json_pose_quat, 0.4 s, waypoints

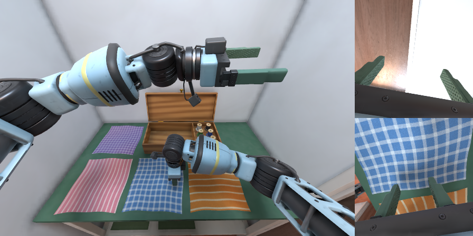R 416 11 63, 0 0 -100, 100 1 0, 56. L 405 -169 553, -15 -99 8, 98 -14 12, 110. Base. Head 0 38. Camera 152 0 609, 79 0 -62, 0 -100 0
{"right": {"position": [0.416, 0.011, 0.063], "rotation": [0.002, -0.705, -0.709, 0.002], "gripper": 0.056}, "left": {"position": [0.405, -0.169, 0.553], "rotation": [0.510, 0.541, 0.410, -0.528], "gripper": 0.110}, "base": [0.000, 0.000, 0.000], "head": [-0.002, 0.663]}

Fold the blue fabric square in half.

{"left": {"position": [0.486, -0.133, 0.564], "rotation": [0.483, 0.238, 0.565, -0.626]}, "head": [-0.004, 0.663]}
